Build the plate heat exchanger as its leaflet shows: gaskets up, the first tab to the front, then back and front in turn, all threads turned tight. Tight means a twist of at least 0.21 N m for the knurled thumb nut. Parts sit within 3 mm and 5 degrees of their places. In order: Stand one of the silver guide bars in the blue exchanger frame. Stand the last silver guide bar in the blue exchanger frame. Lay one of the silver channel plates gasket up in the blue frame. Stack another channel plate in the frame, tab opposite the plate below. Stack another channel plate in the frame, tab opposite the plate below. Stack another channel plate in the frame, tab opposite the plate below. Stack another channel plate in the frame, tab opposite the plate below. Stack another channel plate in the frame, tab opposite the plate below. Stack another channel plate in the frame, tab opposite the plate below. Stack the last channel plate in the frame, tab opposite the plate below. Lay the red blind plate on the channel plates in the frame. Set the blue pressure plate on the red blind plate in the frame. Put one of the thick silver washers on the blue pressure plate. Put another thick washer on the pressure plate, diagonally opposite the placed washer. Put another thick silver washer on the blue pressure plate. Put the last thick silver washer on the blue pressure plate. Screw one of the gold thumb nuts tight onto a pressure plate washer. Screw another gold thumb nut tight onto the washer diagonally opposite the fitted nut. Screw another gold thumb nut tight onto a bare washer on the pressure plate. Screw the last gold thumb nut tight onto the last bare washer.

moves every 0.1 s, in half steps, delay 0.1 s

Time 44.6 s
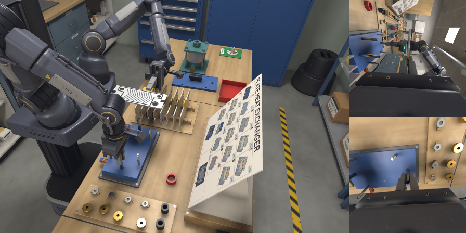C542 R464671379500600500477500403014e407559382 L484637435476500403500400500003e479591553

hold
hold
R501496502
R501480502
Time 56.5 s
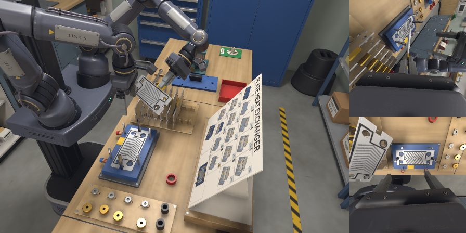C542 R470634413500600500482500402092e398554390 L494639442439557445458418462003e478578526

R504486536 L470494482464456525500
R504492543 L472494481461456524500
R507496544 L474496483460456520500
R508498539 L475496486461458516500
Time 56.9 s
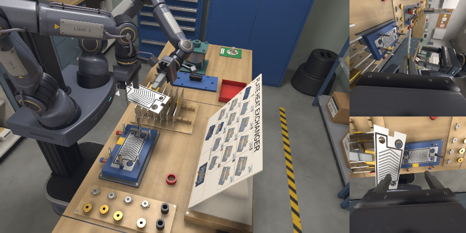C542 R471631420500600500477500403092e401554391 L488638438453526416487404477003e476580541

R505500530 L480496489468466512500
R502500520 L486496494479476506500
L491498497488488501500
R499498502
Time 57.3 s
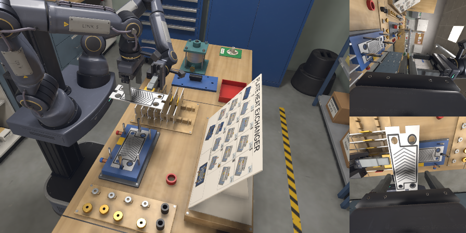C542 R473631427500600500477500403092e405554392 L484637435476501403500400499003e479591553

hold
hold
hold
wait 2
R498500499 L497498497
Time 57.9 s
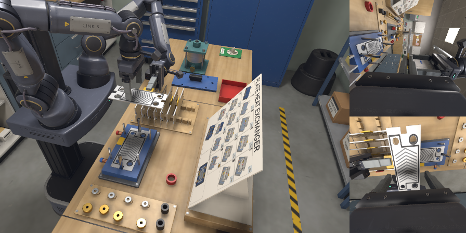C542 R473631427500600500477500403092e405554392 L484637435477500403500400500003e479591553

hold
hold
hold
R499506498499502498500
R501516498
